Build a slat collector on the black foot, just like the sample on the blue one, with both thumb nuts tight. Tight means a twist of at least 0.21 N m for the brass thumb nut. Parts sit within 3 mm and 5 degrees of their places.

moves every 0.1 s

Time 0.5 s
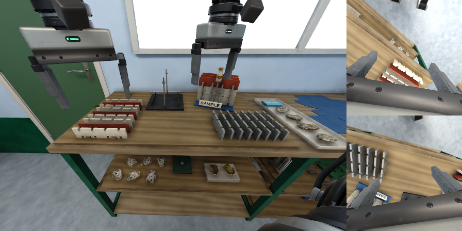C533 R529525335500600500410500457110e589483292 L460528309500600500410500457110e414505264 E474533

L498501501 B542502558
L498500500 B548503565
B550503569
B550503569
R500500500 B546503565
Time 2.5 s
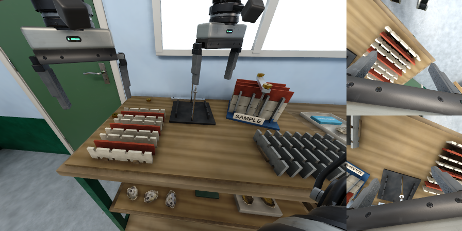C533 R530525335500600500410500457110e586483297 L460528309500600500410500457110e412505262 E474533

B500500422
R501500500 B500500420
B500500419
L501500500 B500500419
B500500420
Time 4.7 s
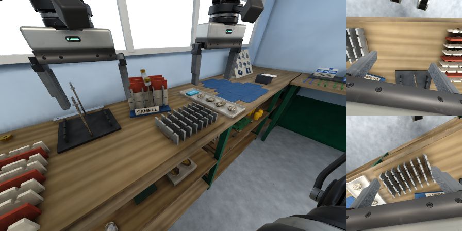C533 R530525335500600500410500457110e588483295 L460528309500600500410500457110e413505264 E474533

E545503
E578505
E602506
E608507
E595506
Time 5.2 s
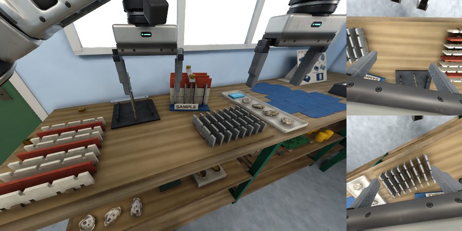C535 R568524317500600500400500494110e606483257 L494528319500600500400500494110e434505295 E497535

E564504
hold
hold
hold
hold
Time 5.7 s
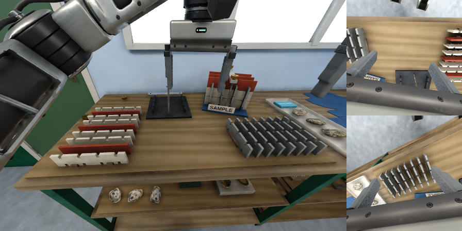C536 R586524300500600500401500517110e610482233 L514528319500600500401500516110e450504309 E510536

hold
hold
R504507492500500500460 L495506508505501499460e489497499
R509515482500500500460 L489513517510501498460e478497499
R513522473500500500460 L485517523513501498460e470495497
R516527467500500500460 L483519527515502497460e468497496
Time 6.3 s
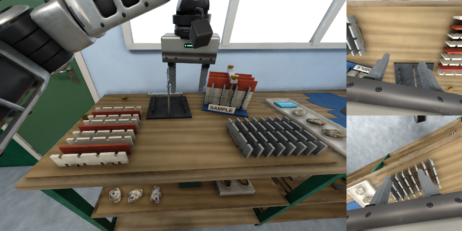C536 R591531291500600501401500517041e615488227 L509533326503599515402500518047e442503308 E510536

R518531463500500500469 L483520528516502497465
R518531463 L483520528516502497500
R518531463 L484520528516502497500
R517529465 L485519526515501497500
R513521474499501500500e512557491 L490513518511501497500
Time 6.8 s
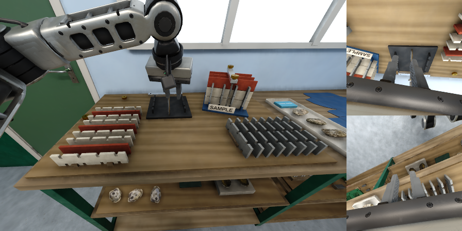C536 R600547272499600501401499517024e629518213 L501544341509590542402500521027e427508308 E510536

R507512486e504529496 L495507511506501498500
R503506492499499499500e500508495 L497504507504500499500e496507501
R503505493e498496489 L497504506503500500500
R505506492e495488481 L498504505503500500500
R505507491e494488479 L497504505503500499500
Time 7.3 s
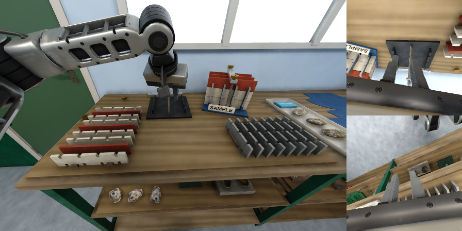C536 R602551268500600501401500516024e629524207 L499546344511587549402500522027e423512308 E510536

R504507491e494491481 L497505506503501499500
R504507492e493490482 L497504507503501499500
R504507493e493490484 L498504506503500499500
R504508491e491488481 L497505507504500499500
R508514482 L494511516509501498500
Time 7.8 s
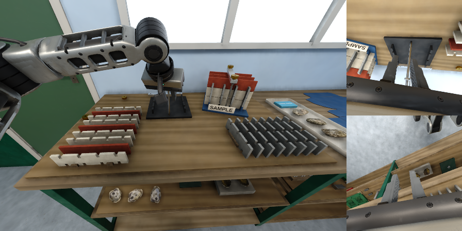C536 R604556262500600500401500516024e625518197 L497549349513582555403500523027e420514307 E510536

R510521477 L492517525514501497500
R502521493 L493520529516502496500
R491517516 L496520530515502496500
R482513533 L498518527513501497500
R479508540 L500514520510501497500
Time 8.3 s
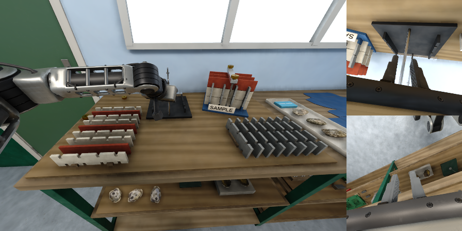C536 R601565267500600500401500516024e625519197 L495559363519564574403500525027e414524307 E510536

R478504540 L501507511506501498500
R478501540e511555574 L501502504
R478499541500498500500e499539572
R477498543500495500500e492519565
R477499543500493500500e488507557
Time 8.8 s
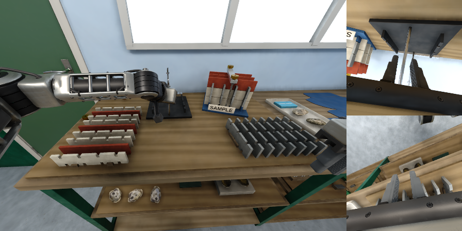C536 R589565290500600500401500512024e629541235 L495561365520562576403500526027e414526307 E510536

R477499543500491500500e487499549
R477499543501491500500e485492544
R476499543501491500500e483486541
R477499543500492501500e483482536
R477499543500494501500e481479534
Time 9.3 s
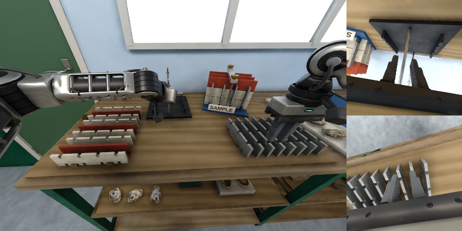C536 R576564313500600499400500497024e620536260 L495560365520562576403500526027e414526307 E510536

R481500537e482480527 Le500499500
R485502529e485486520
R491502517501499501500e491493511
R497501507e498496502
R500500501501500500500
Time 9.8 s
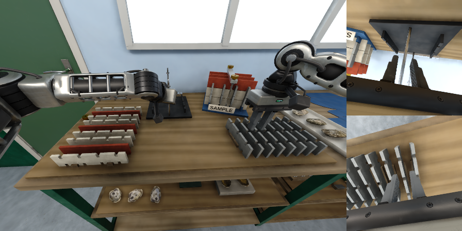C536 R571565324500600499400500494024e614529270 L495561365521562576403500526027e414526307 E510536

hold
hold
L501505507
L502512516
L504516520
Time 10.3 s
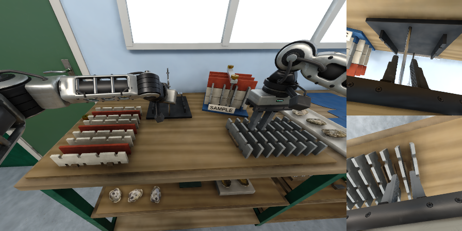C536 R571565324500600500400500495024e614529269 L496564370520562576403500526027e415527307 E510536

L505516519
L503510512
L501504504
hold
hold
L500500500500500500474
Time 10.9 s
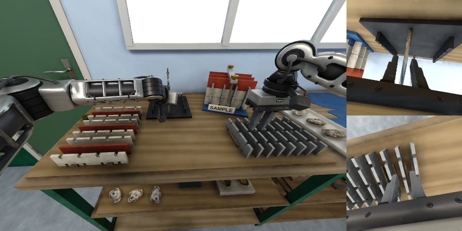C536 R571565324500600500400500495024e614529269 L497567374520562576403500526027e417530309 E510536

hold
hold
hold
hold
L501500493e498496499
L503500483500501500500
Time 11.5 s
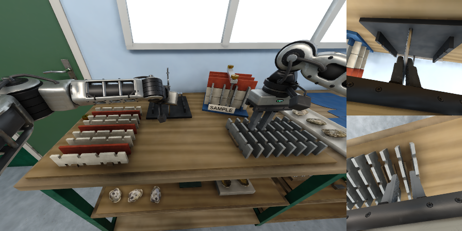C536 R571565324500600500400500495024e614529269 L497567374520562576403500526008e417529308 E510536

L506500469500503500500
L509500460500504500500
L510500458500504500500
L510500458500505500500e499498499
L511500457499506500500e498495499
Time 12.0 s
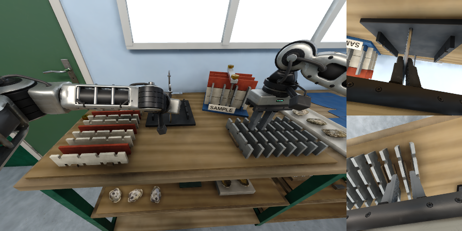C536 R571565324500600500400500495024e614529269 L500567357523561576404500529008e415529307 E510536

L512500457499506500500
L513500458499506500500
L514500458499507500500
L516500458500507500500
L519500459500507500500
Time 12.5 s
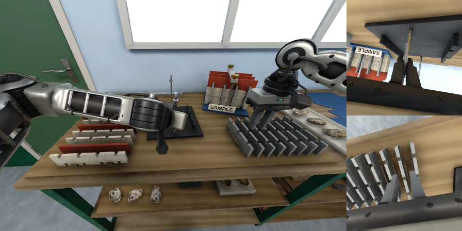C536 R571564324500600500400500495024e614529269 L505567338530561573408500538008e418528309 E510536

L523500461499508500500e521497508
L526500463499508500500e526496509
L529500465499507500500e534497509
L530500466500507500500
L529500470500506500500
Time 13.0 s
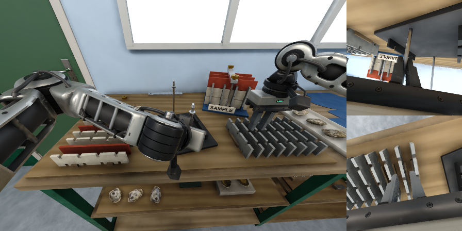C536 R571565324500600500400500495024e614529269 L518567321537561570412500547008e432528313 E510536

L526500475499505500500
L518500483499504500500
L509500490
hold
hold
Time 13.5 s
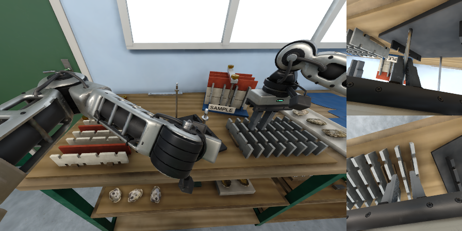C536 R571565324500600500400500495024e614529269 L524567316539561568413500550008e441528314 E510536

R492504499e498496502 L504499495500502500516
R483508498e496493504 L504498495
R483511498 L503497495
R487512499 L500496499
R492509500500500501500 L498489497
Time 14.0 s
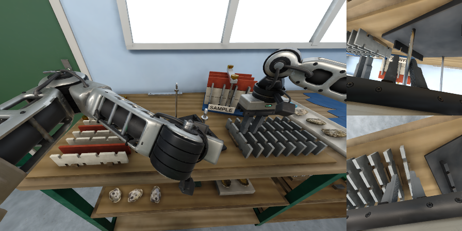C536 R564569323500600500400500495024e612528271 L525566314541561568414500552024e441528314 E510536

L495480493499501501500e495486499
L488471484495506504500e484477496
L481467477490511507500
L472471476486515511500
L464479478484517514500
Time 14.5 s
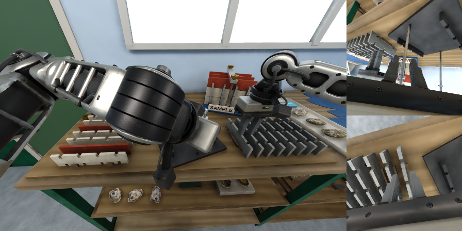C536 R564570324499600500400499495024e612529271 L516552305543573553423499564024e430518311 E510536

L455490484483517517500
L448499491483518519500
L444505497483519520500
L443509501485519521500
L442511504487519523500
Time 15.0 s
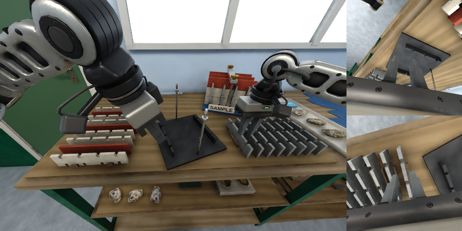C536 R564570324499600500400499495024e612529271 L489551301525596516449499586024e408521303 E510536

L442512505489519523500e479503486
L444514506492518518500e473501480
L446517507496518511500e467508473
L449522507499519506500
L456526507500518503500
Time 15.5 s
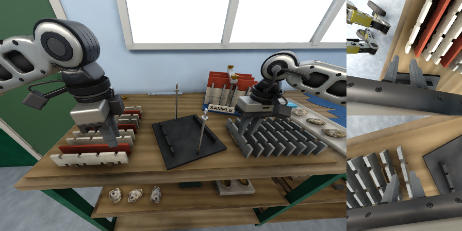C536 R564570324499600500400499495024e612529271 L460559304501600501482500598024e392526290 E510536

L469528505500512501500
L482527503500506500500
L493517502
L498506501
L500500500500500501500
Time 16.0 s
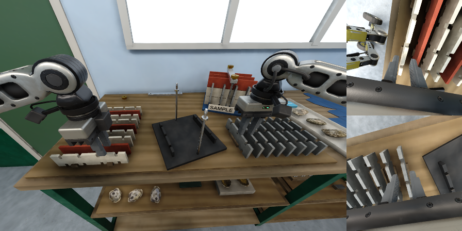C536 R564570324499600500400499495024e612529271 L450570306501600500494500600024e384531281 E510536

hold
hold
L500510501
L500520501
L499524500
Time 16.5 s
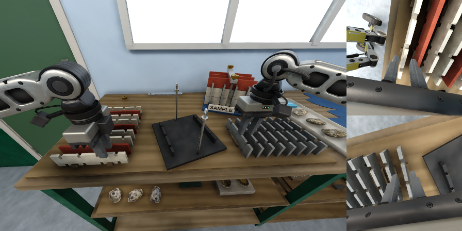C536 R564570324499600500400499495024e612529271 L450574306500600500494500600024e384532281 E510536

L500521500
L500513499
hold
L500500500500500499500
hold
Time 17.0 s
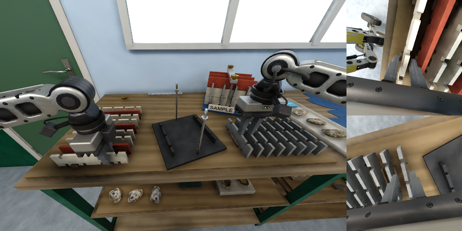C536 R564570324499600500400499495024e612529271 L450580306500600500494500600024e384534280 E510536

hold
L500500500500500500476
hold
hold
hold
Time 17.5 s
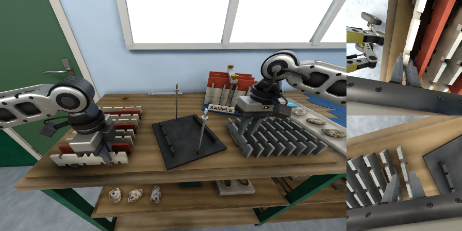C536 R564570324499600500400499495024e612529271 L450580306501600500494500600008e383534280 E510536

L500497500
L501483501
L504468503
L513460509e516484521
L523460515
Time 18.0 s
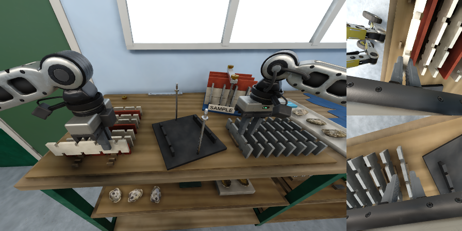C536 R564570324500600500400500495024e612529272 L454566309501600500494500600008e387531284 E510536

L532466521
L538473525e538479535
L541478527e540470529
L543481528e542471525
L543485529501498500500e544479523
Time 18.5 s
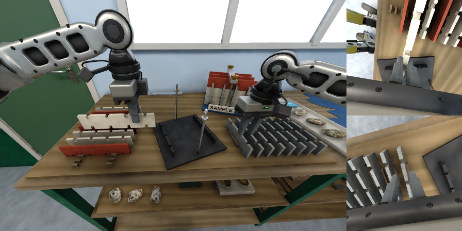C536 R564570324500600500400500495024e612529272 L476553322500600500494500600008e407518301 E510536

L544489530501495500500
L545492531501493500500
L546495531500493500500
L546498531500492500500
L545501531501492500500
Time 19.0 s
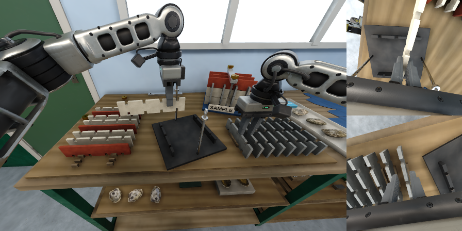C536 R564570324500600500400500495024e612529271 L500549339499600499481501598008e434513311 E510536

L545507530501492500500
L543513529501493500500
L538524527501493500500
L531533522501493499500
L520537515501494499500e523516499
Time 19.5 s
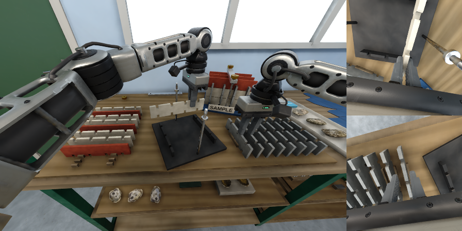C536 R564570324499600500400499495024e612529271 L520560352500600500468500595008e461517312 E510536

L509533508501495500500e510514501
L502520503e502510502
Le500503501
L499501500
hold
hold
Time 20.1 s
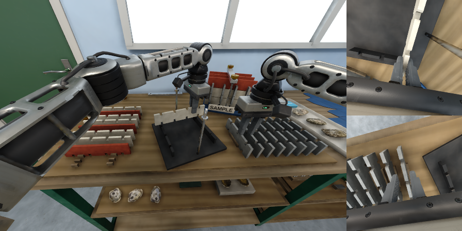C536 R564570324499600500400499495024e612529271 L522567354500600500465500594008e463521312 E510536

hold
L500509500499500500500
L499518500
R500500500 L499522500
L500519500
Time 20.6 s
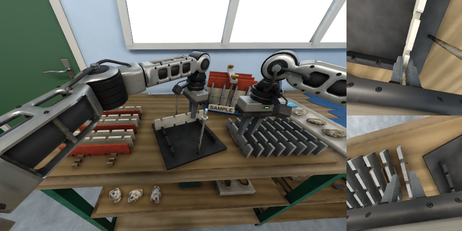C536 R564570324499600500400499495024e612529271 L521575354500600500465500594008e463524313 E510536

L500511500
hold
L500502500
hold
L500503500500499499516
L500502500
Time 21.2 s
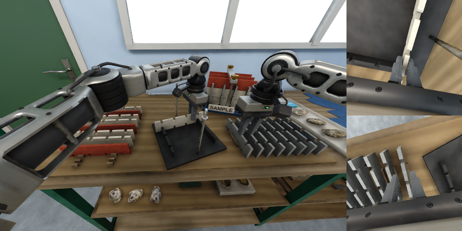C536 R564570324499600500400499495024e612529271 L522577354500600500465500594024e462526313 E510536

L500500500
L500497500
L500494500
L499483500500501500500
L498471499
